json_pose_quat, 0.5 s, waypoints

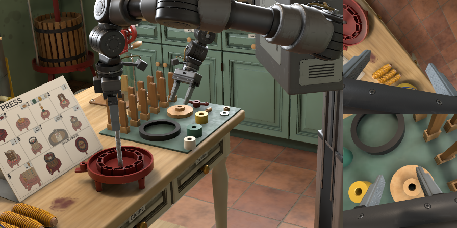R 345 -563 80, 44 37 -82, 65 -76 0, 62. L 594 151 331, 0 0 -100, 0 100 0, 110. Base. Camera 573 1552 916, -8 -92 -39, -99 12 -6
{"right": {"position": [0.345, -0.563, 0.080], "rotation": [0.102, -0.895, -0.329, -0.281], "gripper": 0.062}, "left": {"position": [0.594, 0.151, 0.331], "rotation": [0.000, 0.000, -1.000, 0.000], "gripper": 0.110}, "base": [0.000, 0.000, 0.000]}

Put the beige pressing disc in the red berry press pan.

{"right": {"position": [0.340, -0.591, 0.054], "rotation": [0.101, -0.897, -0.325, -0.282]}, "left": {"position": [0.594, 0.152, 0.331]}}
